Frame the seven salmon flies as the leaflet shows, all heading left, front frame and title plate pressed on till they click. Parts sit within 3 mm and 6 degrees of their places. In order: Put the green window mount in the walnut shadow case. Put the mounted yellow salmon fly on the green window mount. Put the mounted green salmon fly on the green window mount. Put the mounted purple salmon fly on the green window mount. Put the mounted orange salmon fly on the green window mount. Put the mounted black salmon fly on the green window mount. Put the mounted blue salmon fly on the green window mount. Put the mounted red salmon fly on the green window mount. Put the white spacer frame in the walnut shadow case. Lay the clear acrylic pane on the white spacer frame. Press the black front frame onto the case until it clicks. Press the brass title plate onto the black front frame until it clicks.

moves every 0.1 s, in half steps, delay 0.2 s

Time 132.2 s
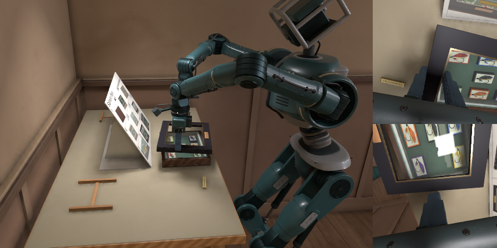C524 R505638579500600501401501487000e540571644 L499645516498600497499503600029e548558468

L505516507502492500500e496510501
Le498504500
hold
hold
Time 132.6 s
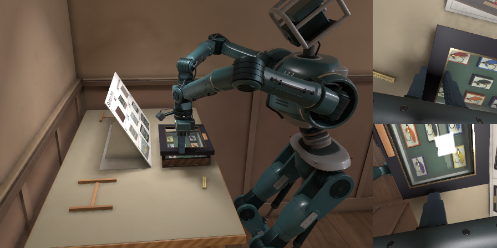C524 R505638579501600501401501487000e540571644 L501650519498600496490503599029e546561469

R498506500 L500504500502500502500
R498514500 L500510502
R500522500 L500512500502500502500
R500524500 L500510500
R500524500 L497506496
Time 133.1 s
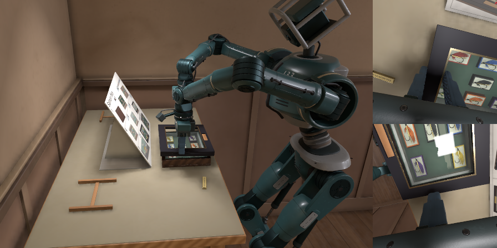C524 R505639579500600501401501487000e540571644 L501651519497600497490503599029e546561469

R500524500 L495504495
R500524500 L495506495504498497500
R500524500 L497512496505498495500
R500524500 L498514498505500495500
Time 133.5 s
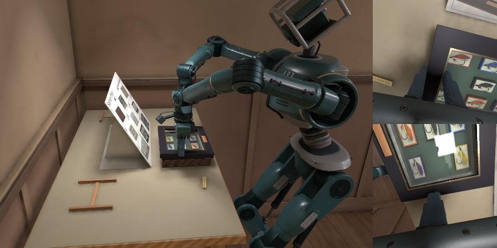C524 R505645579501600501401501487000e539574644 L501653518497600498490502599029e546563468

R500524500 L500514498506500497500
R500524500 L500510500
R500522500 L500506502
hold
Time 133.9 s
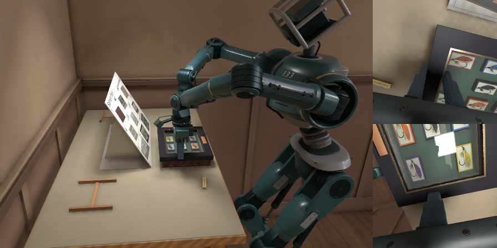C524 R505650579501600501401501487000e539576643 L501655518500600501489499599029e545566467

R500504500
hold
hold
R500506502502500500500 L500502500502500498500
R500510502 L502504500
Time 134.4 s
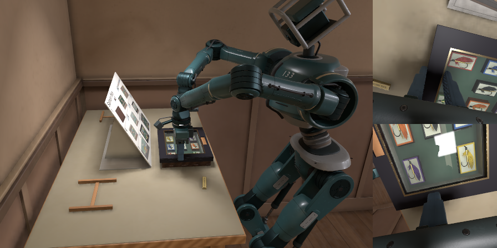C524 R505653579501600501401501487000e538577643 L501656518500600501489499599029e545566467

R500510500500498500500 L502504502
R500508500 L502506502
R502508500500500500500 L500508502
R502510500 L500510500
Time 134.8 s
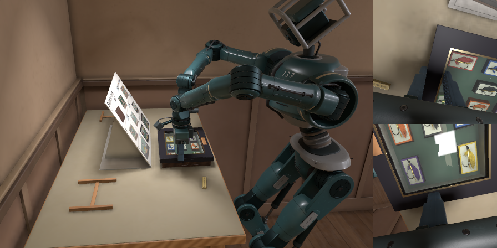C524 R505654579500600502401501487000e538578643 L501657518501600501489499599029e545567467

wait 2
R502512500 L500512502
L500514502
R500514500 L500516502
R500514500
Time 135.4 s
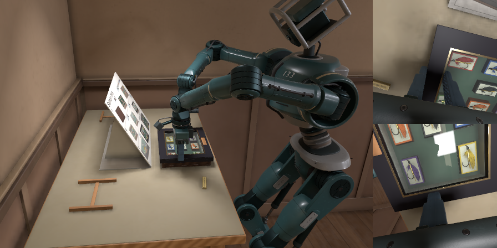C524 R505654579500600502401500487000e538578643 L501657518501600501489499599029e545567467

hold
hold
R500504500e500494498 L500508500
R500492500 L500500500
R500476500 L500496500
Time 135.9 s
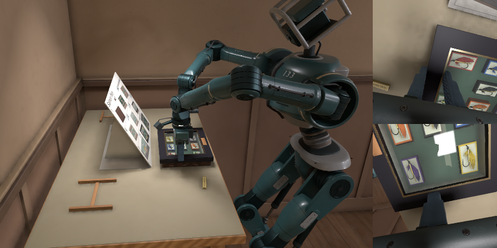C524 R505654579500600502401500487000e538578643 L501657518501600501489499599029e545567467

R502460500 L500494500
R502446500
R500440500
R500460498
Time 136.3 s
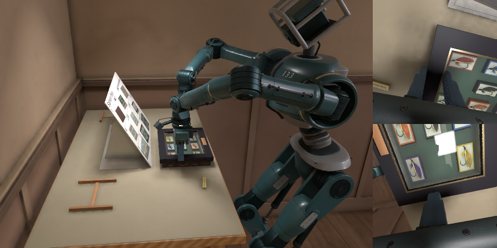C524 R505648579501600502401501487000e538576643 L501657518501600501489499599029e545567467

hold
R500500500
hold
L500498500
hold
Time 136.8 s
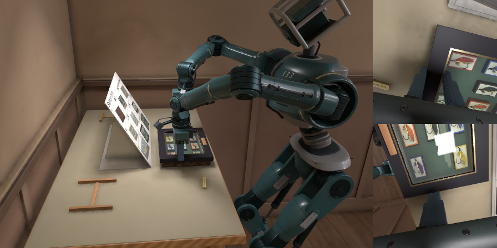C524 R505641579501600502401501487000e540572644 L501657518501600501489499599029e545567467

hold
hold
L500498500500500500517
hold
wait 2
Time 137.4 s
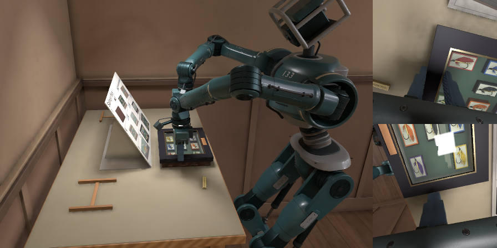C524 R505641579501600502401501487000e539572644 L501657518501600501489499599030e545567467

hold
L502490500
L502474500500498500500
L509468491500484500500
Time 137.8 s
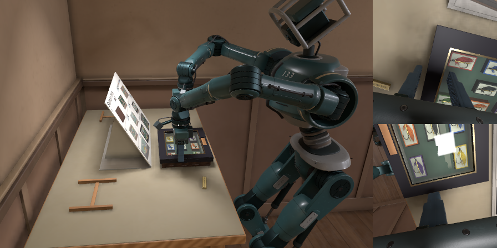C524 R505641579501600502401501487000e539572644 L500656518501600501489499599046e545567467

L519472479500468500500
L525480468500454498500
L528486461500446498500e522488458
L529494457500442500500e523492454
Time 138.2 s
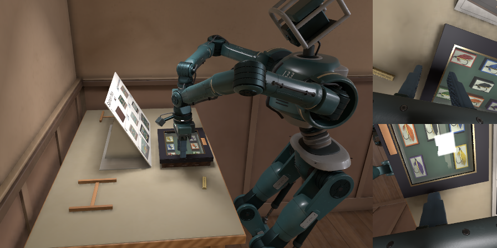C524 R505641579501600502401501487000e539572644 L503650515501600501473499596046e548561463

L531498456498442500500e523500452
L532498458498442498500e525498453
L532500458500440498500e524510449
L532500458500440500500e527508451
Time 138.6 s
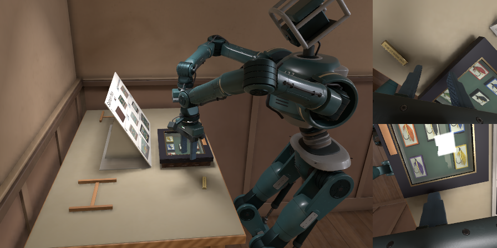C524 R505641579501600502401501487000e539572644 L509648507500600501440500580046e552560455

L532504458500442500500e529506455
L531506456500442498500e529512455
L530508459500442498500e529518455
L526514463500448498500e525528457
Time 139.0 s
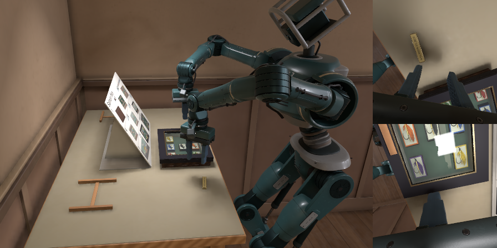C524 R505642579501600502401501487000e539572644 L516649498500600500411500546046e558561444

L523522470500458500500
L513532482500474500500
L505538493
L502540500
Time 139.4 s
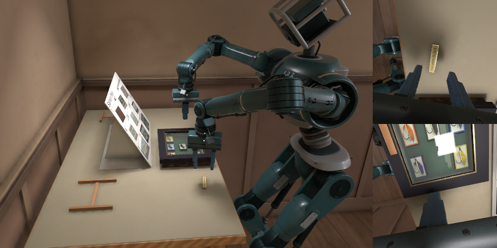C524 R505641579501600502401501487000e539572644 L522652490501600501400501509046e564566435

L500538500
L500526500e494520499
Le498514498
hold
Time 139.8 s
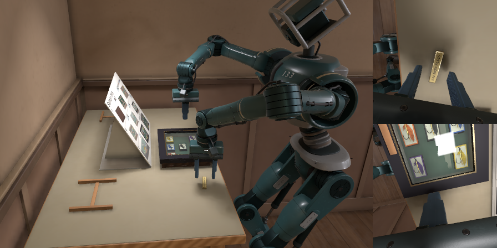C524 R505641579500600502401501487000e539572644 L522660489501600501400501505046e562570435

hold
L498506500500500500482
L498512498500502500500
L498514498
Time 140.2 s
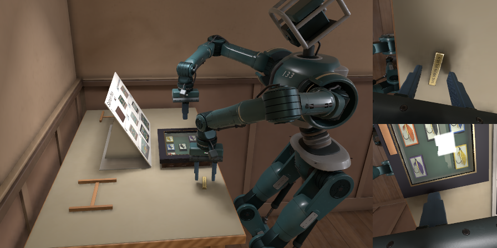C524 R505641579501600502401501487000e539572644 L522661489501600501400501505046e562571435

L498512500
hold
L500502500
hold
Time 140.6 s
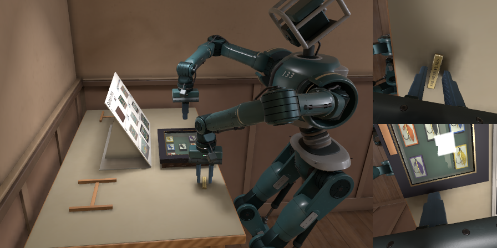C524 R505641579500600502401501487000e539572644 L522664489501600501400501506028e561573436

hold
L500500500500500500472
hold
hold
hold
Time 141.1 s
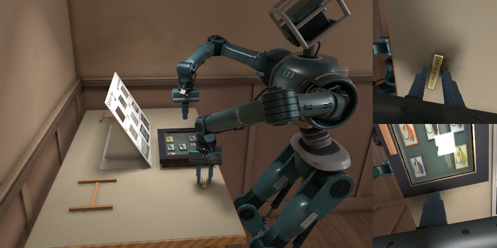C524 R505641579500600502401501487000e539572644 L522664489501600501400501506023e561573436

hold
hold
R502498510 L500488500
R503494528 L500464500
R507486554 L500444500
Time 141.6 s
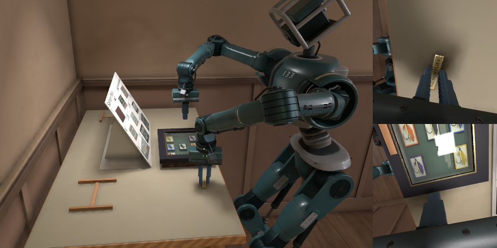C524 R505641579501600502401501487000e539572644 L522664489501600501400501506014e561573436

R510480575 L502440500
R510480586 L502444510500512500500
R510480584 L502448524500530500500
R507484568 L500460535498546500500
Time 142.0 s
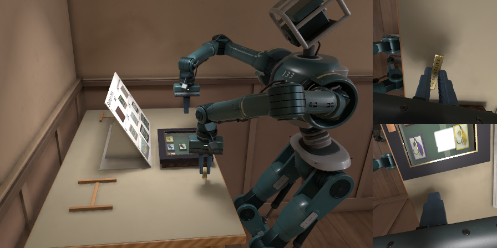C524 R506638592500600502401501487000e546573652 L522653489501600501400501507014e564569434

R506488548 L500476540498556500500
R503494530 L501488544500560500500
L503494544500562500500e478498526
L501498544500560500500e478496528
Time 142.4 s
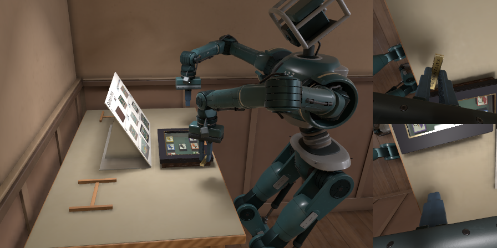C524 R508635605501600502401501487000e555575661 L522645497501600500409501542014e563565437

Re500492498 L501500544502560500500e477500530
L501500544502560498500
L501500544500560500500
R500500500 L501500544500560500500
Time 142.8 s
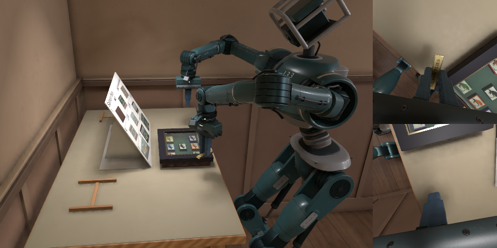C524 R507635605501600502401501487000e556574662 L523645506501600500437501578014e558565443

L503500542500560500500
L503500542500560500500
L501500544500560500500
L501500544502560500500
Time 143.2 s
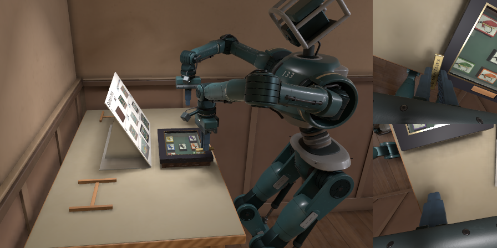C524 R508635605501600502401501487000e556574662 L523645516501600500478501597014e553566449

L501500544502560500500
L501498544500560502500
L503500542500560500500e484502537
L501500542500560500500
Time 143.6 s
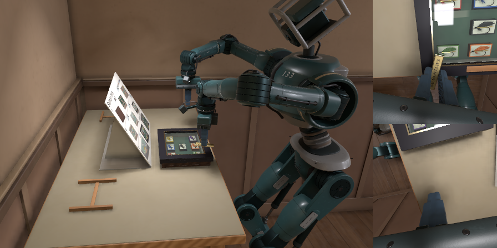C524 R508635605501600502401501487000e556574662 L523645525501600500523500597014e548569456

L501500544500560500500
L501500544500560500500
L501502544500560500500
L501504544500560500500
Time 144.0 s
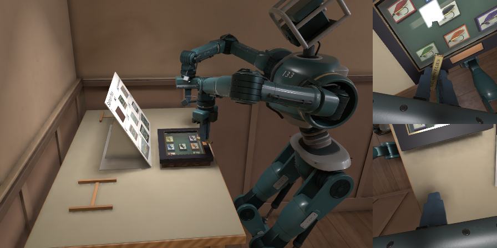C524 R508635605501600502401501487000e556574662 L524645536501600500568499574014e544570466

L503506542502560500500
L503508542502560500500
L502514540500556500500
L500520535500546500500
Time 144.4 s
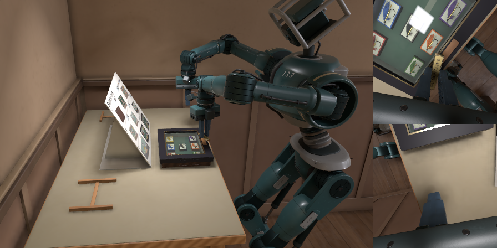C524 R508635605501600502401501487000e556574662 L524646544501600500591499542014e542573472

L500526524500532500500
L500520512500518502500
L501510504
hold
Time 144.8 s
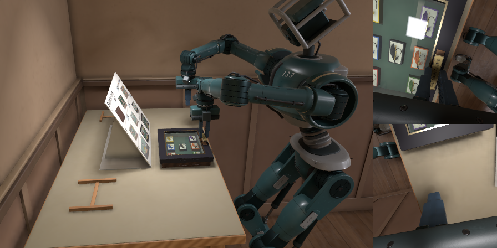C524 R508635605501600502401501487000e556574662 L524650551501600500599499513014e540577479

hold
hold
L500504500500502498500
L502510500
L502510500
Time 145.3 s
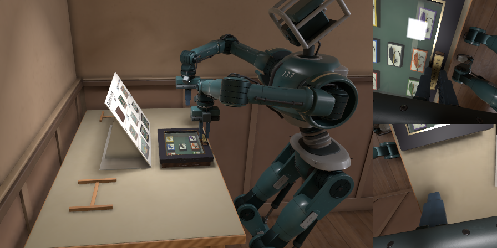C524 R508635605501600502401501487000e556574662 L524651551501600500599499511014e540577479

L500508500
L500506502
L500506502
hold
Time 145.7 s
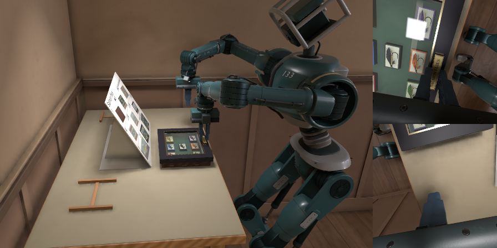C524 R508635605501600502401501487000e556574662 L525653551501600500599499510002e540579480

hold
hold
hold
L500500500
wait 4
L500502500
L500504500
hold
L500506498
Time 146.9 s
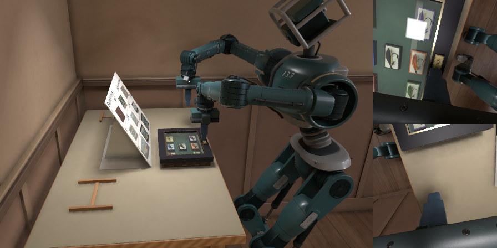C524 R508635605501600502401501487000e556574662 L525653551501600500599499510000e540579480

hold
L501506496
hold
L500508498
L500510498
L500512498
L500516498
L500518498
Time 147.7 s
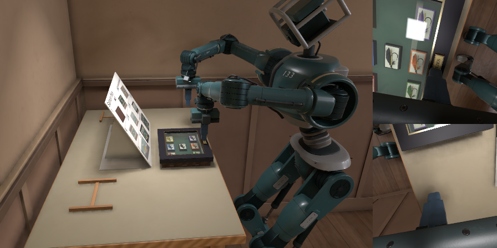C524 R508635605501600502401501487000e556574662 L525653551501600500599499510000e540579480

hold
hold
L500520500
L500520500
L500522500
L500524498
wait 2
L502514500
L502506500
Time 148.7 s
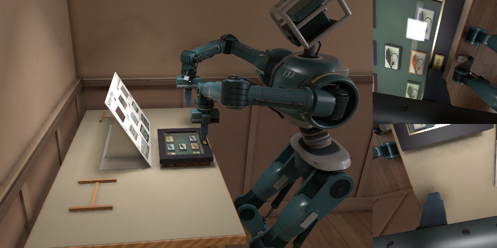C524 R508635605501600502401501487000e556574662 L525653551501600500599499510000e540579480

L502500500
L502498500
hold
L500498500
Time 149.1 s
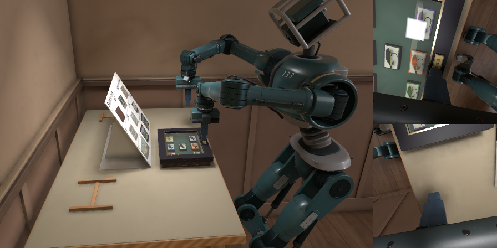C524 R508635605501600502401501487000e556574662 L525653551501600500599499510000e540579480

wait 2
L500500498500500500527
hold
L500500500
hold
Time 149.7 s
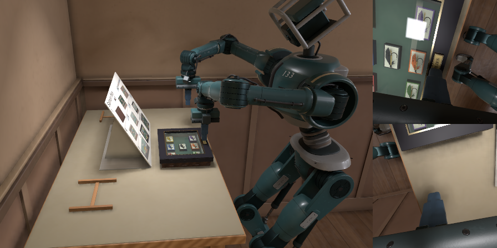C524 R508635605501600502401501487000e556574662 L525653551501600500599499510005e540579480

hold
hold
hold
hold
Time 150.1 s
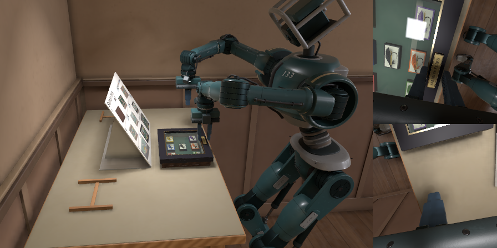C524 R508635605501600502401501487000e556574662 L525653551501600500599499510027e540579480

hold
L500502500
L500506500
L500506500
L500506500
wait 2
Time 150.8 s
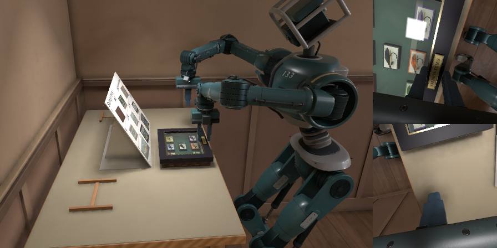C524 R508635605501600502401501487000e556574662 L525654551501600500599499510027e540579480

hold
L500500500500500500473
hold
hold
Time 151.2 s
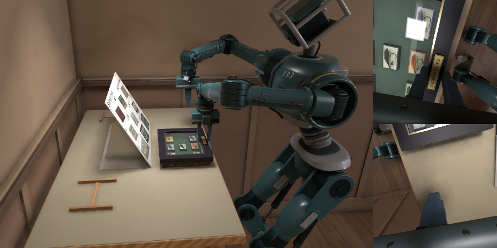C524 R508635605501600502401501487000e556574662 L525654551501600500599499510025e540579480

hold
hold
hold
L500498500
L500496500
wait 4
L500500500
hold
hold
hold
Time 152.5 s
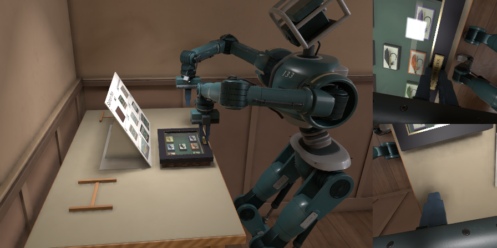C524 R508635605501600502401501487000e556574662 L525654551501600500599499510014e540579480

R486500514500500500540 L500500500500500500540
R469500531500500500540 L500500500500500500540
R451500548500500500540 L500500500500500500540
R441500560500500500540 L500498500500500500540
R437500563500500500540 L500488500500500500538
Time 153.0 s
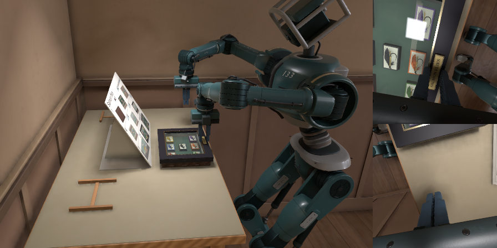C524 R504635609501600502401501487007e556574662 L525654551501600500599499510023e540579480

R441500560500500500540 L504478497
R457500546500500500536 L521466491
R470500529 L543458481
R484500515 L569456473
